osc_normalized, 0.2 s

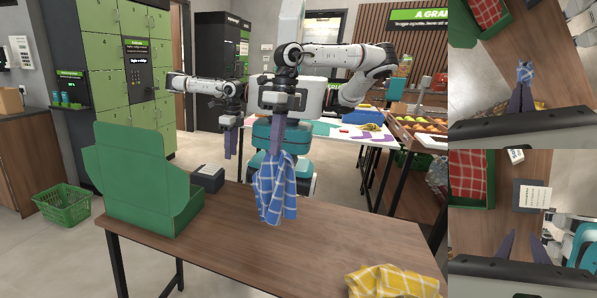R 348 -140 182, 0 0 -100, -100 5 0, 40. L 534 74 302, 12 -1 -99, -93 34 -11, 3. Base. Camera 1186 205 558, -85 -38 -36, -42 91 2

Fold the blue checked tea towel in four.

[0.000, 0.000, 0.000, 0.000, 0.000, 0.000, 0.38, 0.114, -0.001, -0.047, -0.018, -0.027, 0.159, 0.92, 0.000, 0.000, 0.000]
